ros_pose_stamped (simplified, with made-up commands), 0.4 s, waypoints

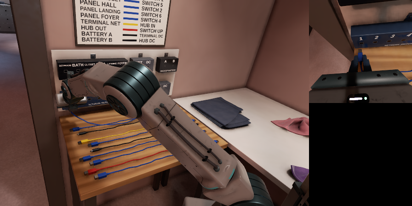R 689 -406 107, 41 -57 -71, -81 -58 -1, 14. Base. Camera 300 335 555, 2 -89 -45, -99 -8 11
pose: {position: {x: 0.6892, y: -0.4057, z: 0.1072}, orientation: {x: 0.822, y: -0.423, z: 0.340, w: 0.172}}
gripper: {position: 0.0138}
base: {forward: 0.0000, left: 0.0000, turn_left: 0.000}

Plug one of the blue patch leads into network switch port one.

pose: {position: {x: 0.6942, y: -0.4129, z: 0.1037}, orientation: {x: 0.820, y: -0.428, z: 0.339, w: 0.173}}
gripper: {position: 0.0000}
base: {forward: 0.0001, left: 0.0000, turn_left: 0.000}
